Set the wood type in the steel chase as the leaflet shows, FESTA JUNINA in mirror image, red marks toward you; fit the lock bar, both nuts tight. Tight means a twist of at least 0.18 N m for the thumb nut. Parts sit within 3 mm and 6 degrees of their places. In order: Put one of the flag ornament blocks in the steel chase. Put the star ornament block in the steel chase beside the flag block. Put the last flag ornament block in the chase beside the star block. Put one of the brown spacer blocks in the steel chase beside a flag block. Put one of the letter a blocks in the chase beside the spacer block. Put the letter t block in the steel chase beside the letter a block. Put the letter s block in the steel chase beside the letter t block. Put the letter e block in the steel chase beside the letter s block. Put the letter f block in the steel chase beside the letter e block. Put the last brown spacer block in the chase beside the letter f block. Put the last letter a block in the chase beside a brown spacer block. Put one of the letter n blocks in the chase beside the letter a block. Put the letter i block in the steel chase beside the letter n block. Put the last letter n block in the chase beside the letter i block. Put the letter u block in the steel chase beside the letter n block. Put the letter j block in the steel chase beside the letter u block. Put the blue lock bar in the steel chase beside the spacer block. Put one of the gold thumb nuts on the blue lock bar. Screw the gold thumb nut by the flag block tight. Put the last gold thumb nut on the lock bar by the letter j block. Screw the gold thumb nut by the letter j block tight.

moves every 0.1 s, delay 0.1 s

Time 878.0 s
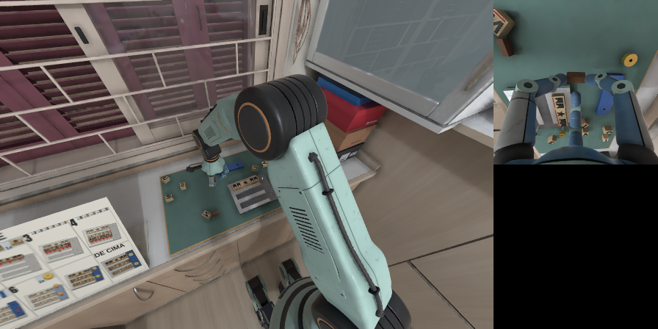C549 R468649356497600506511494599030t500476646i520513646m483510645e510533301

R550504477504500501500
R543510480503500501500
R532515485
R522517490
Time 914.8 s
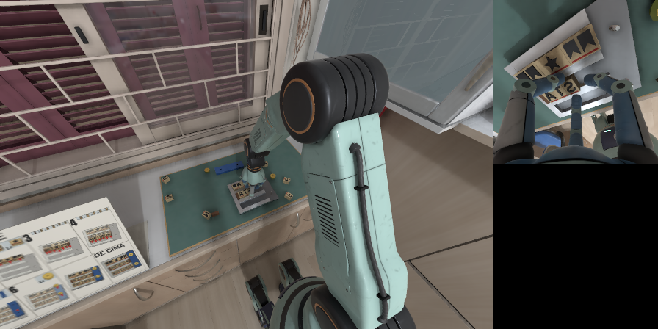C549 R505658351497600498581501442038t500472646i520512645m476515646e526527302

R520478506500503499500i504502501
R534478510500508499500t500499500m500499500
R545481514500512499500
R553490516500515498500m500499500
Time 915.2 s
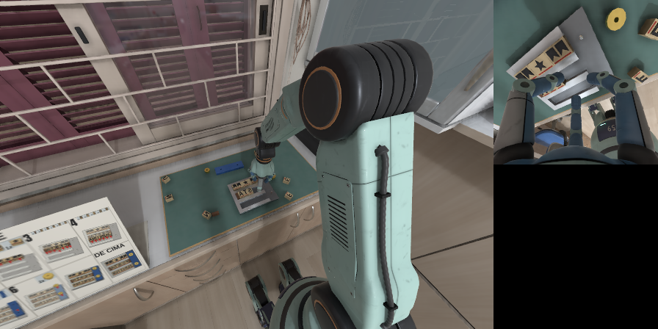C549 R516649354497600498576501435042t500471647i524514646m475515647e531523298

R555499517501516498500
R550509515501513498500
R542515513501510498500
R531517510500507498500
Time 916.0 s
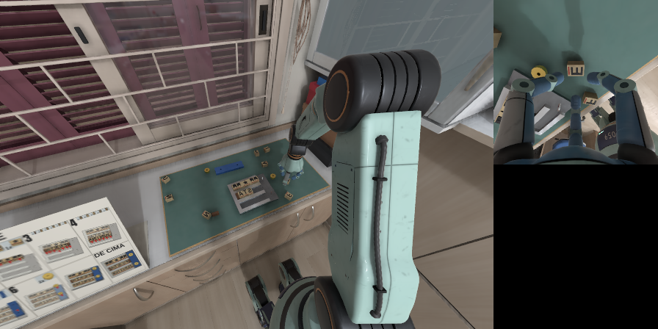C549 R546655363499600499556500417042t500470646i525514646m475515647e543527306

hold
R500508500t500498500i503502500m498501500
R500515501500499500500
R500516501i502501500
R500513500
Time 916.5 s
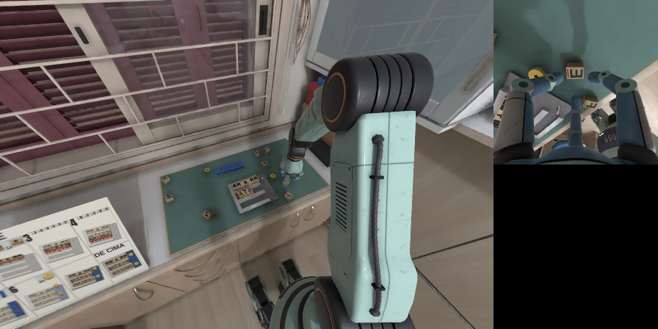C549 R546658364500600499557500418045t500469646i527515646m474515647e543529308

R500509499
R500504500
hold
hold
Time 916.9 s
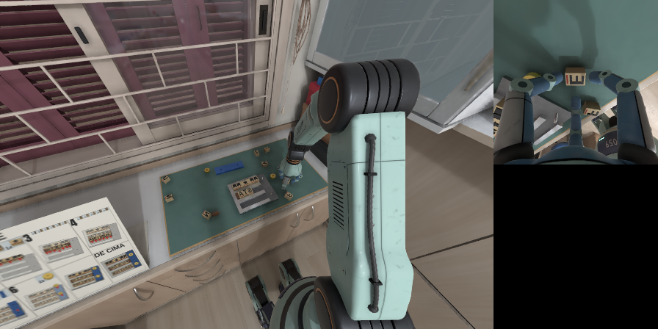C549 R546662364500600500557500418047t500468646i527516646m473516647e543531310

Rt500506500i495497500m505497500
Rt500502500i499499500m502499500
Rt500503499i496498499m505497498
Rt500505500i496498500m505497500
Rt500504500m504498500
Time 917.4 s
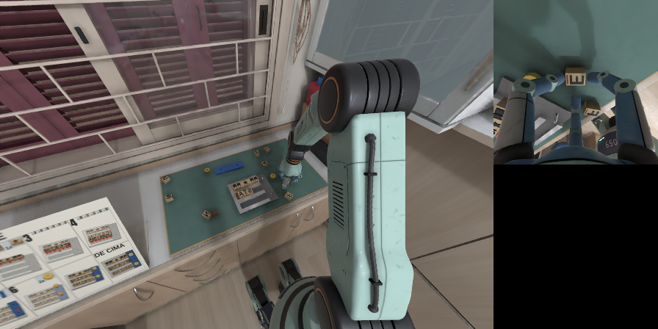C549 R546662364500600500557500418040t500472646i525514646m476514646e542531310

Rt500503501m503498501
Rt500499500i501500500m504498500
Rt500503499i497497499m503498499
R499499500i496497498m503498498
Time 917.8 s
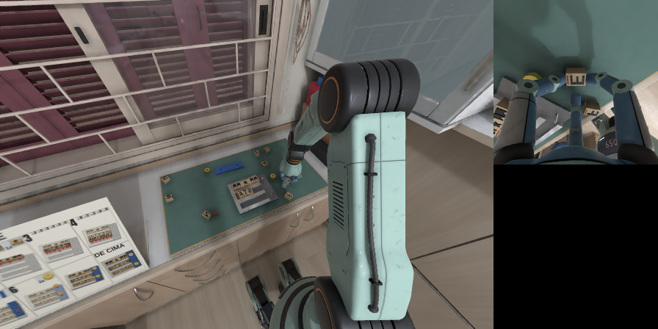C549 R546662364500600500557500418033t500475647i522513647m480511647e542531310

R496490499500498500500t500504499
R493480498500493500500i496497499
R486476496501477499500
R481478494501460499500
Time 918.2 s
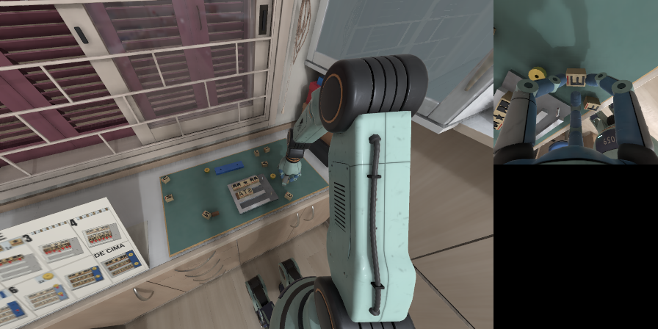C549 R544657363500600500561500421029t500476646i521513646m484510645e542528307

R478482493501451499500
R479488493502449498500
R480493494502450498500
R480495494502450498500
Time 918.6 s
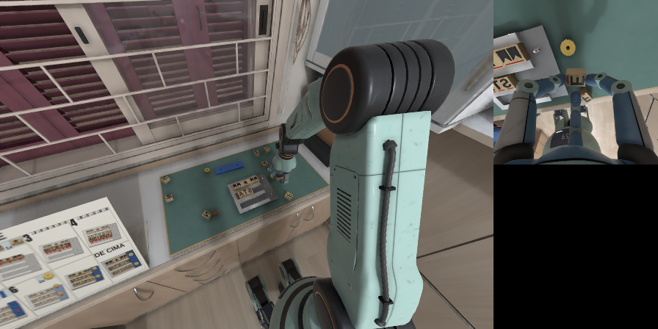C549 R536650360501600503597499477029t500476646i520513646m484509645e538523300

R480498494502450498500
R480500494503450498500
R479502494503450499500
R478503493503450499500i498495498
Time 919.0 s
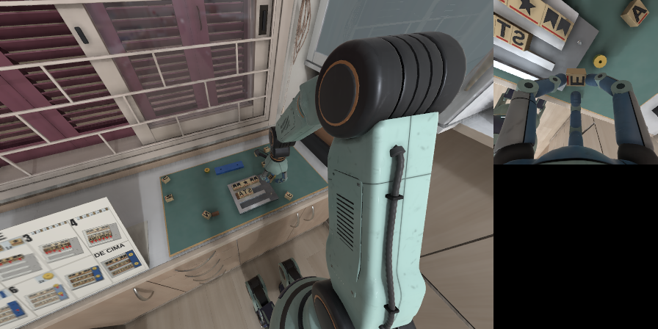C549 R527648358501600508586495551029t500476646i520513646m484509645e535521296

R477506493504450498500
R476510493504453498500
R479514493503465499500
R485516495501479500500
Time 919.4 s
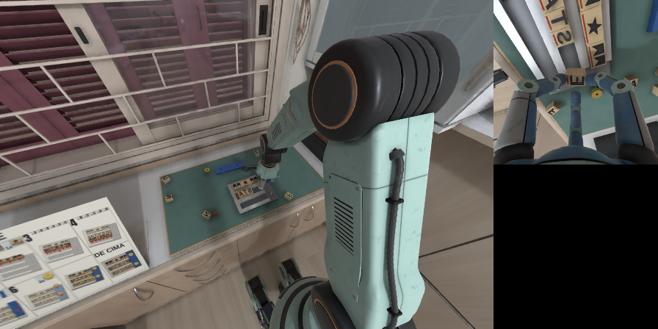C549 R517651355496599512529490595029t500476646i521512646m484509645e533521295

R492511497500491500500
hold
hold
hold
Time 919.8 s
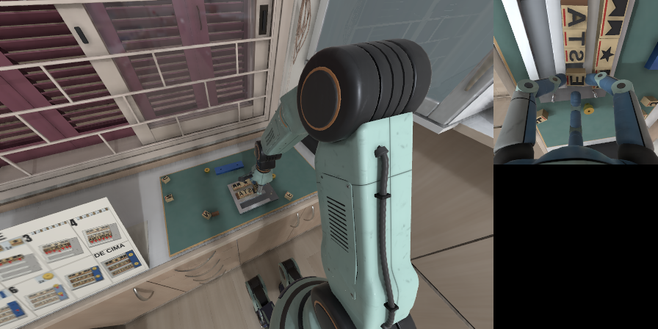C549 R512656353495599512510489599029t500476646i521512646m484509645e531523297

R498503499
R496505498501500500500
R497505498
R499503498
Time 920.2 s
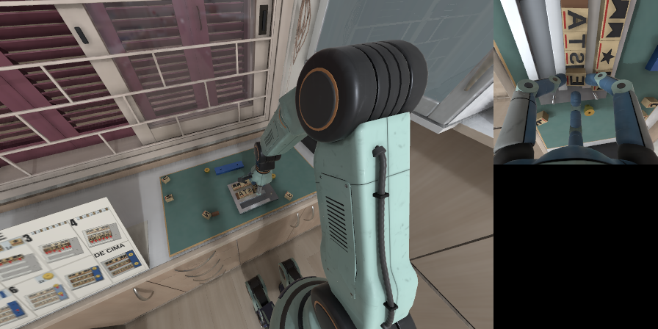C549 R512657353495599513510488599029t500476646i521512646m484509645e530523297

R500503499499501499500
R500503501498501498500
R499504502494500497500
R498504503491500496500
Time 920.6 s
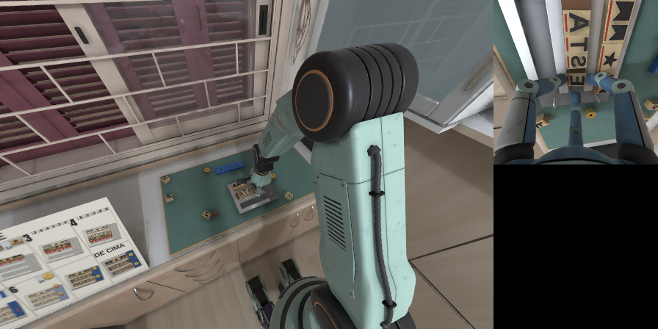C549 R511658353496599512511489599029t500476646i521512646m484509645e529524299

R497503502492500497500
R497502501495500498500
R497502499
R496501499
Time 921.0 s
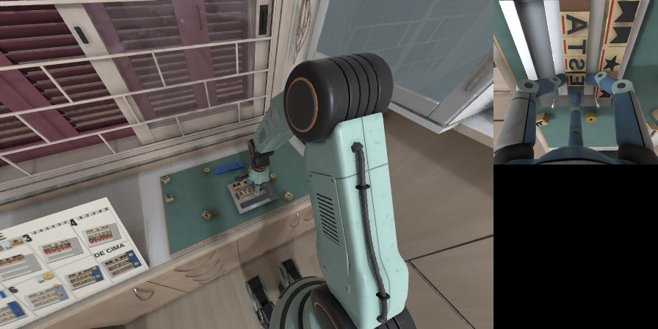C549 R510660353501600501511499599029t500476646i521512646m484509645e527528303

hold
R499500500
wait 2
R498500499t500502499i499498499
Rt500499500i500499500
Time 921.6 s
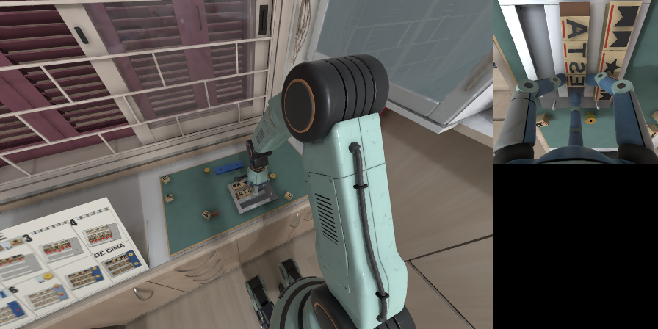C549 R510660353501600500511499599029t500476646i521513646m484509645e527528303

Rt500498500i502501500m498501500
R501498500t500496500i504502500m496502500
R501493500t500496500
R502486499500502500500m496502500
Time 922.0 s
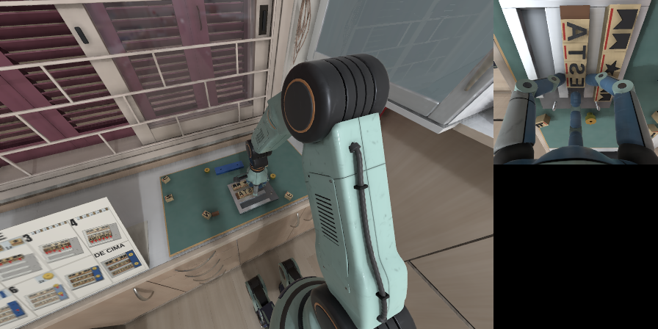C549 R509660352501600501511499599031t500474647i521513646m483510645e527528302

R509480497500511500500m495503501
R516478495500522500500i501500501
R520481494500536500500m496502502
R521486494499546500500
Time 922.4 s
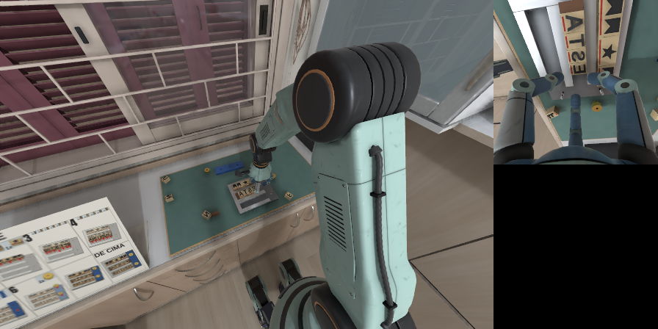C549 R513652351501600501527499596040t500471647i525515646m477513645e530523297

R520491494500549501500m498501501
R521493494500551500500
R521496494500551500500
R519498495500550500500
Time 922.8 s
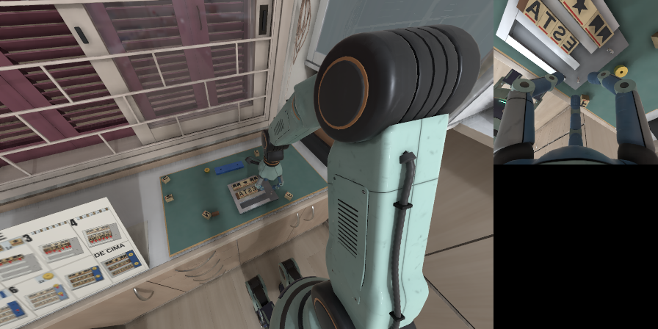C549 R522647349500600500584500554043t500471647i525515647m475514647e534519292

R518500495500549500500
R519502494500551500500
R520503494500550500500
R520505494499549500500
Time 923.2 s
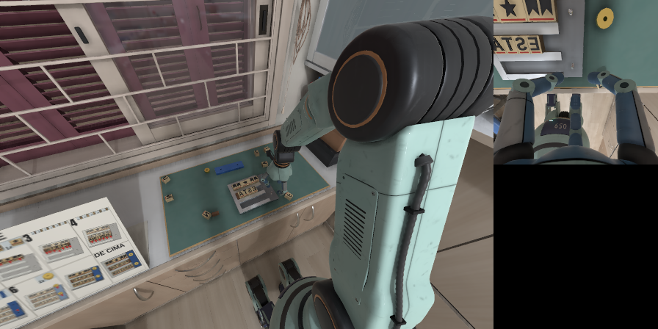C549 R531647346500600500598500479043t500471647i525515647m474514647e537517290

R520509495499550500500
R522512494500549500500
R520514494500540499500
R517515495500529499500
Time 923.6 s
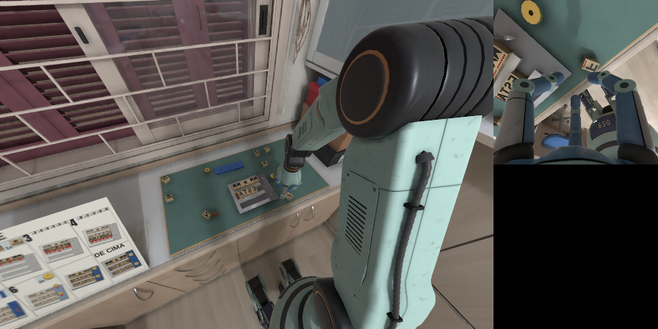C549 R540650344499600500558500418043t500471647i525515647m474514647e540518292

R509510497500514500500
hold
hold
R500500500500500499500
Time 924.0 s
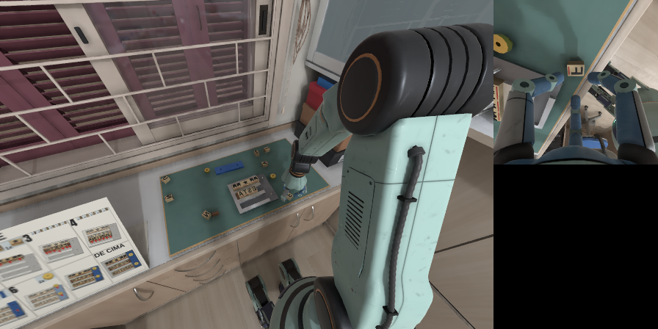C549 R544655342499600500534500406043t500471647i525515647m474514647e541519294

hold
hold
R500508500t500498500i502501500m498501500
R501515501500499500500
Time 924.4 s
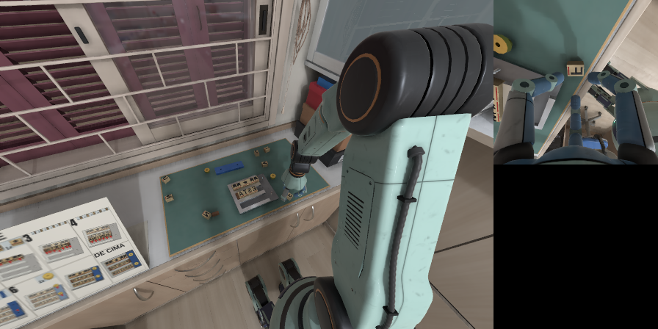C549 R544655342500600500534500406043t500471647i525515647m474514647e541519295

R501516501
R500513500
R499508499
R500504500
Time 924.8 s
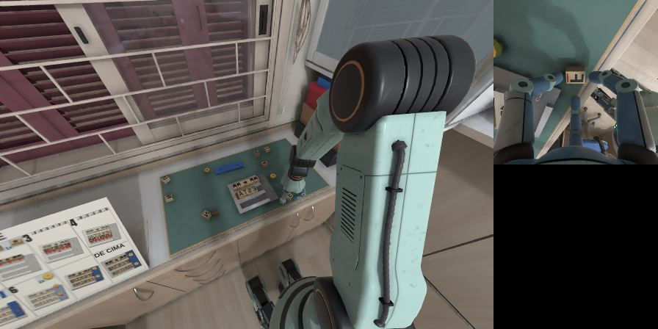C549 R545661343500600500534499406047t500469647i527516647m473515647e541523300

hold
hold
hold
Rt500511500i490494500m510495500
Rt500503499i496497498m505498498
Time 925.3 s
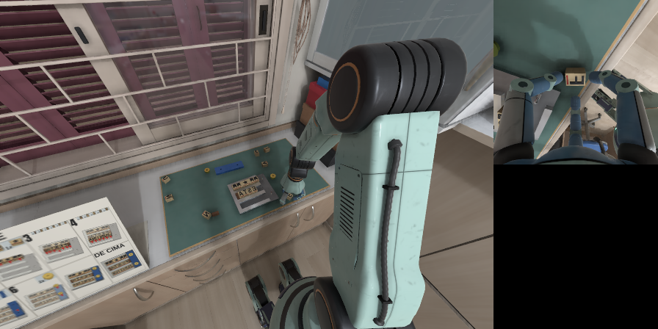C549 R545662343500600500534500406047t500469647i527516647m473515647e541523300

Rt500503500i496498500m504498500
Rt500501500i499499500m504497500
Rt500499501i501500501m503498501
Rt500499500i501500500m504498500
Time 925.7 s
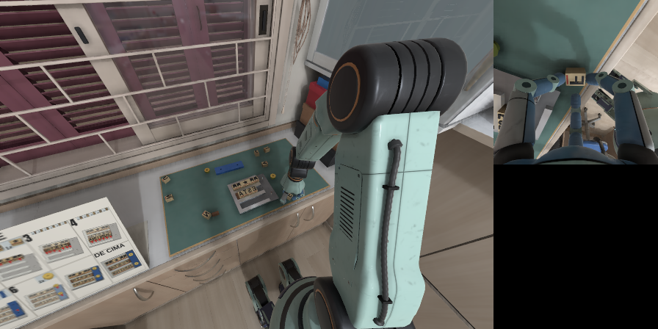C549 R545662343500600500534500406035t500474646i522513647m478512647e541523300

Rt500503499i496498499m502499499
Rt500505498i494496498m503498498
R499495501500499500500t500505499
R496485502500498500500
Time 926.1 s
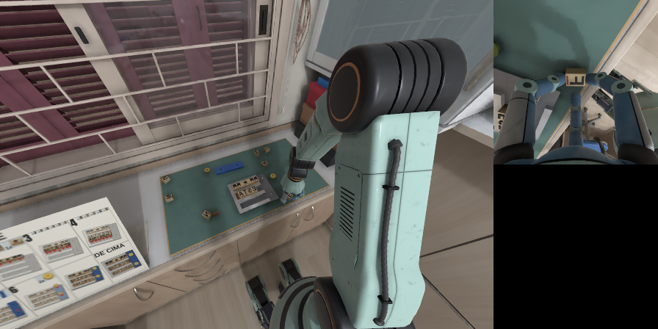C549 R545662343500600500534500406030t500475646i521513646m482510646e541523300

R492479503500487500500
R489478505500469500500i497496499
R487482507501457499500
R486486507501453499500
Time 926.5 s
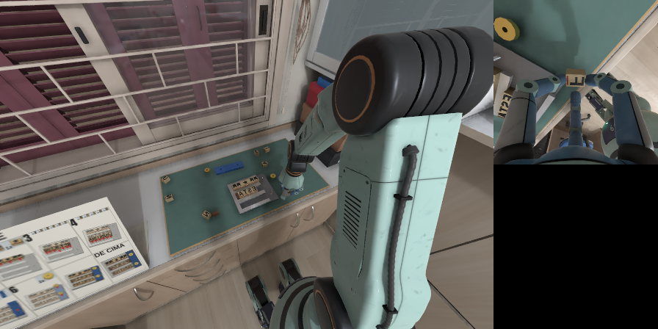C549 R541654344500600500556500417029t500475646i520513646m484509645e540520295

R485489506501451499500
R485492507502451499500
R486495507502453498500
R486497506502452498500
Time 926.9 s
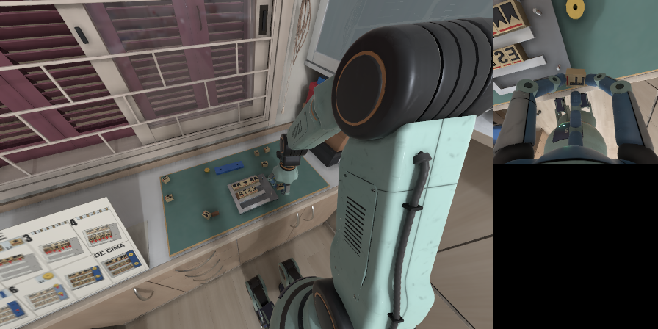C549 R535649347501600503597500475029t500475647i520513647m484509645e538518291

R486499506503452498500
R486500507503453498500
R485502507503452498500i498495498
R484503507503453499500
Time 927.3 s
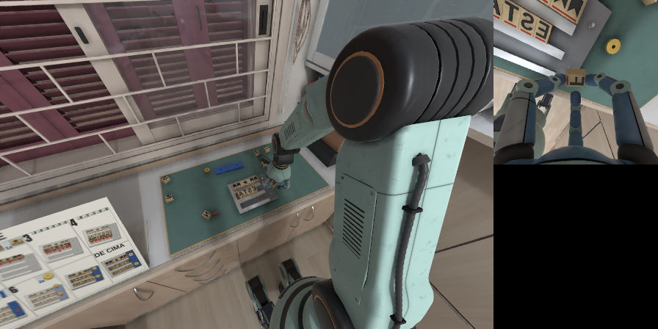C549 R529648350501600508589496546029t500475647i520513647m484509645e536518291

R484505508504453499500
R483508509504452498500
R484511508503460498500
R486516506502473499500
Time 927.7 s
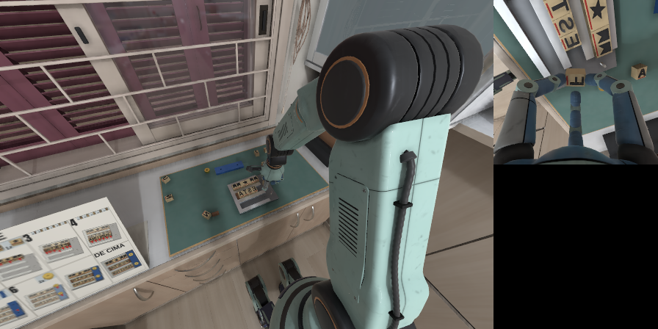C549 R521651354496599512536490593029t500475647i520512646m484509645e534520294

R491514504502486500500
R496506502
R499501500500499500500
hold
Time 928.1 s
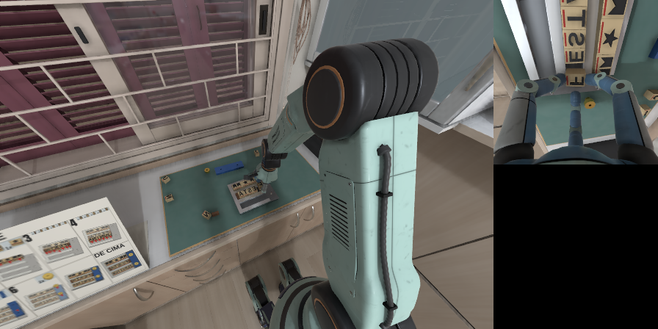C549 R517656356494599513511488599029t500475647i521512646m484509645e533523298

hold
R498503499500499500500
R497506498500498499500
R497505498
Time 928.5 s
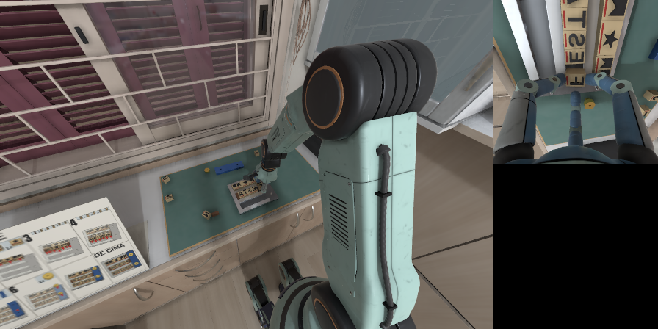C549 R517656355494599513510488599029t500475647i521512646m484509645e532523298

R499503498
R500503499499500500500
R499503500497500499500
R498504502493500497500
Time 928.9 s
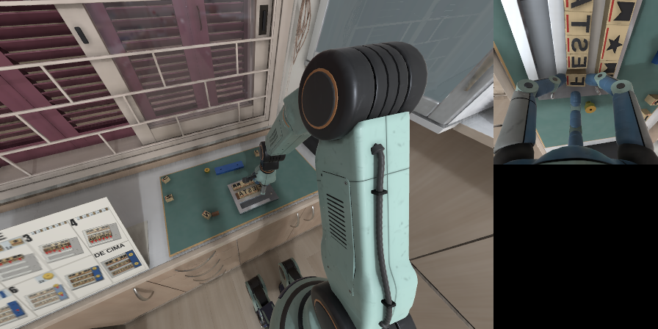C549 R516658355495599512509488599029t500476646i521513646m484509645e531524299

R498504503491500496500
R498504502493500497500
R498502501495500498500
R497501499
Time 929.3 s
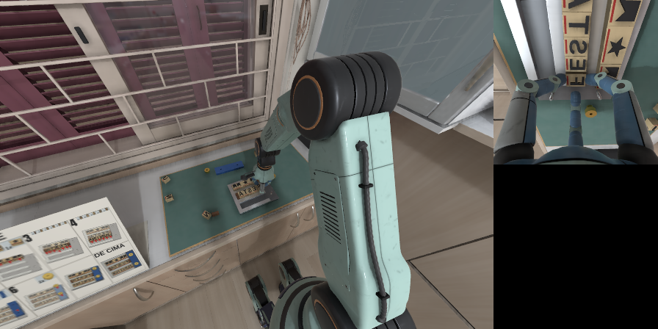C549 R516660355499600502508498600029t500476647i521512646m484509645e530527303

R496501499
hold
R499500499
hold
hold
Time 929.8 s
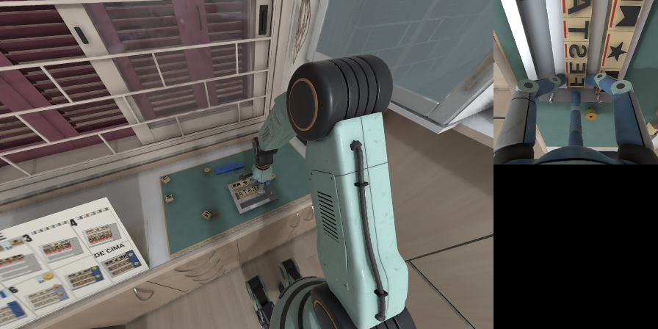C549 R514660355500600499508501600028t500476646i520513646m484509645e529528304

R498500499t500502499i499496499
Rt500501500i500499500
Rt500499500i501501500m499501500
R501498500t500497500i503502500m497502500
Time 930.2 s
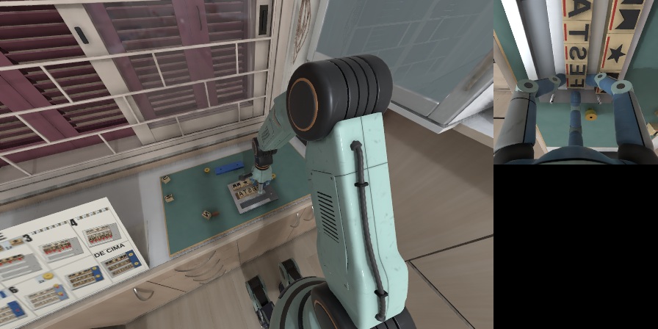C549 R514660355500600499508501600029t500475646i520513646m484509645e529528304

R501493500t500495500i504502500m495503500
R500486499m496502500
R495481494500503500500t500498500i502500500m495503501
R487478487500509500500i502500500m496503501
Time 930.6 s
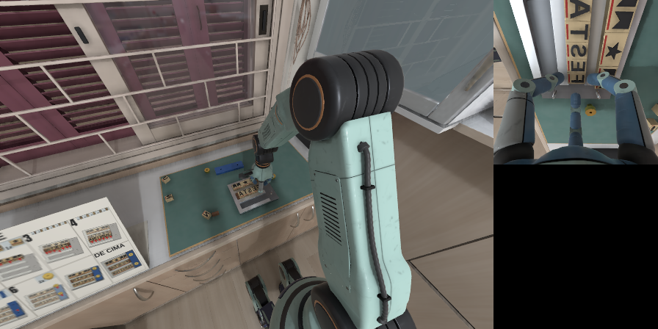C549 R514657354500600499508500600037t500471647i523515646m480511645e529526302

R476478478500521500500m496502501
R467481471500532500500i501500500m497502501
R462488467500539500500
R461495465499544500500
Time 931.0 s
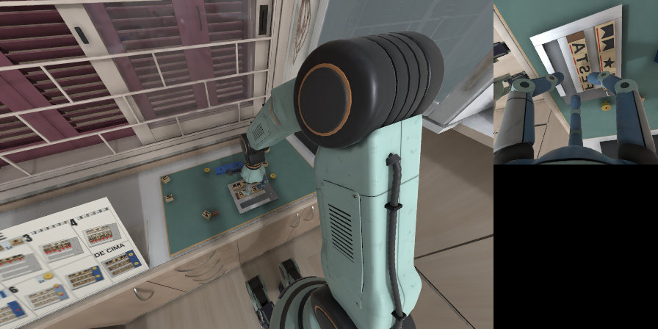C549 R502647344500600500545500590042t500471647i525515646m475514646e528520292

R463499466499546501500
R463500466500547501500
R462502466500546501500
R462506466499544501500
